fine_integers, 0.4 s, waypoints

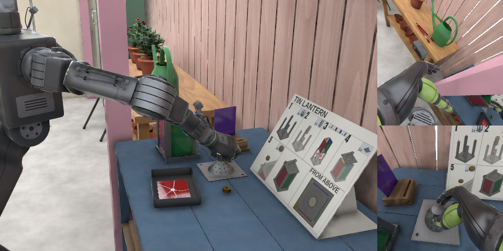R 536 -376 861, 35 45 -82, 79 -61 0, 37, tips 15 23 124, 24 74 125, 6 76 125, -10 40 65, -22 39 59. L 327 323 1132, 31 -83 -46, -79 -50 37, 96, tips 15 12 123, 21 -106 124, 4 -106 125, -13 -107 122, -28 -104 102. Base. Camera -386 -1243 1427, 62 70 -34, 75 -66 0
53601,-37619,86143,-24868,-12234,-7799,3743,1523,2257,12394,2378,7412,12542,593,7588,12495,-969,4012,6533,-2154,3888,5921,32743,32336,113208,20168,-8431,9016,9600,1504,1197,12309,2111,-10563,12425,397,-10617,12531,-1256,-10692,12153,-2815,-10436,10223,0,0,0

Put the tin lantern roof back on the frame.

53666,-37463,85869,-24922,-12217,-7788,4380,1514,1720,12434,2378,7641,12542,595,7513,12496,-976,4007,6562,-2145,3890,6014,32743,32369,113204,20164,-8440,9023,9600,1502,1195,12310,2112,-10562,12425,397,-10616,12531,-1257,-10692,12153,-2816,-10435,10223,-1,1,-5
